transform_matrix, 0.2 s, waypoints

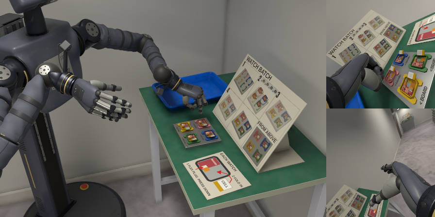R 514 -168 394, 66 65 -38, 72 -70 5, 96, tips 15 -12 123, 21 106 124, 4 106 125, -13 107 122, -28 104 102. L 552 302 75, 31 11 -95, -94 -11 -32, 0, tips 24 -47 81, 17 -53 126, 6 -43 79, -10 -40 68, -24 -38 64. Base. Camera 1053 -898 933, -41 73 -54, 88 47 -4
right matrix: 0.233 0.717 0.657 0.514 0.302 -0.695 0.652 -0.168 0.925 0.046 -0.378 0.394; gripper: 0.096; thumb: 0.015 -0.012 0.123; index: 0.021 0.106 0.124; middle: 0.004 0.106 0.125; ring: -0.013 0.107 0.122; little: -0.028 0.104 0.102
left matrix: 0.138 -0.942 0.305 0.552 -0.988 -0.108 0.112 0.302 -0.072 -0.317 -0.946 0.075; gripper: 0.000; thumb: 0.024 -0.047 0.081; index: 0.017 -0.053 0.126; middle: 0.006 -0.043 0.079; ring: -0.010 -0.040 0.068; little: -0.024 -0.038 0.064
base: 0.000 0.000 0.000

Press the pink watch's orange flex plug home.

left matrix: 0.138 -0.942 0.305 0.553 -0.988 -0.108 0.112 0.302 -0.072 -0.316 -0.946 0.074; thumb: 0.021 -0.045 0.080; index: 0.017 -0.048 0.124; middle: 0.006 -0.043 0.074; ring: -0.010 -0.040 0.067; little: -0.022 -0.038 0.060
